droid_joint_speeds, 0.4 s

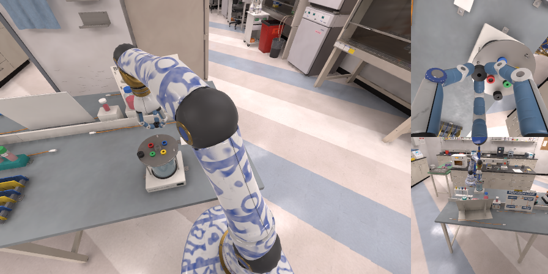R joints -34 24 -7 74 -2 81 -148, 506 226 260, 5 -6 -100, -100 7 -6, 19, tips 0 -17 146, 16 8 146, -15 8 146. Torso joints 527. Base. Head -12 48. Camera 17 135 690, 66 -14 -74, -21 -98 0

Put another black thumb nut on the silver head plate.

[0.04, 0.00, 0.11, 0.17, -0.04, -0.21, -0.41, 0.98, 0.000, 0.000, 0.000, 0.000, 0.000, 0.000, 0.000, 0.000, 0.000, 0.000, 0.000, 0.000, 0.000, 0.00, 0.00]
